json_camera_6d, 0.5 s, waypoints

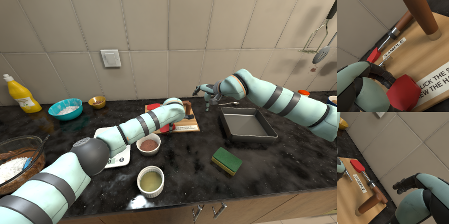R 141 -47 586, -13 60 79, -41 -75 51, 81, tips 13 -10 103, 18 89 104, 3 90 105. L -2 71 668, -1 78 63, 32 60 -74, 54, tips 13 -5 104, 18 -71 105, 4 -71 105. Base. Head -6 33. Camera 497, 1 -78 -63
{"right": {"position": [0.141, -0.047, 0.586], "rotation": [-0.901, 0.260, -0.347, -0.414, -0.755, 0.509], "gripper": 0.081, "thumb": [0.013, -0.010, 0.103], "index": [0.018, 0.089, 0.104], "middle": [0.003, 0.090, 0.105]}, "left": {"position": [-0.002, 0.071, 0.668], "rotation": [0.948, -0.191, 0.254, 0.318, 0.598, -0.735], "gripper": 0.054, "thumb": [0.013, -0.005, 0.104], "index": [0.018, -0.071, 0.105], "middle": [0.004, -0.071, 0.105]}, "base": [0.000, 0.000, 0.000], "head": [-0.098, 0.580]}

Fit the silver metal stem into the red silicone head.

{"right": {"position": [0.141, -0.047, 0.586], "rotation": [-0.901, 0.260, -0.347, -0.414, -0.755, 0.509], "gripper": 0.081, "thumb": [0.013, -0.010, 0.103], "index": [0.018, 0.089, 0.104], "middle": [0.003, 0.090, 0.105]}, "left": {"position": [-0.002, 0.071, 0.668], "rotation": [0.948, -0.192, 0.254, 0.318, 0.598, -0.736], "gripper": 0.029, "thumb": [0.016, -0.042, 0.096], "index": [0.017, -0.047, 0.101], "middle": [0.004, -0.057, 0.102]}, "base": [0.000, 0.000, 0.000], "head": [-0.097, 0.580]}
